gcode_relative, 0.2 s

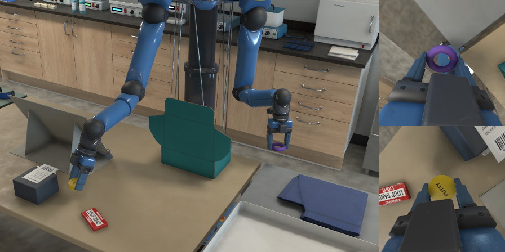R 648 -465 64, 20 -32 -93, -85 -53 -1, 56. L 339 339 83, 6 3 -100, 18 -98 -2, 66. Base. Camera 2016 -48 1007, -89 0 -45, -2 100 3

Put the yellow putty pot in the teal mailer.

T1 G91 G1 X-18.6 Y22.5 Z7.3 A0.4 B0.5 C9.5 S46.2
T2 G91 G1 X0.0 Y0.0 Z0.0 A0.0 B0.0 C0.0 S56.0
